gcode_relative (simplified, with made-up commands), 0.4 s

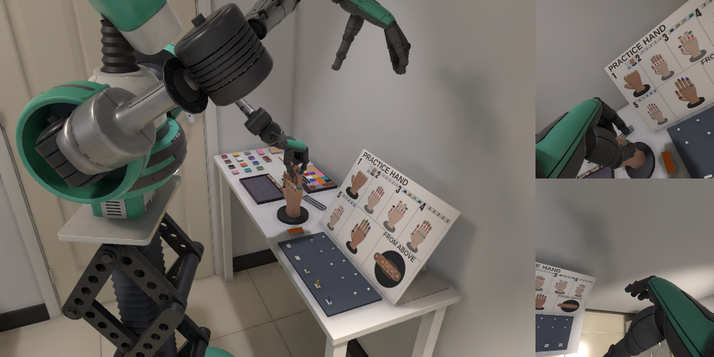R 491 14 630, 0 0 -100, 100 0 0, 96, tips 15 -12 123, 21 106 124, 4 106 125, -13 107 122, -28 104 102. L 378 323 236, 11 6 -99, -86 -50 -12, 6, tips 15 -32 124, 15 -62 125, 7 -44 74, -10 -40 66, -21 -39 59. Base. Camera 336 -772 792, -4 88 -47, 100 5 1

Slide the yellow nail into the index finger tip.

T2 G91 G1 X20.0 Y-86.0 Z-26.7 A-1.5 B1.8 C-1.7 S5.0
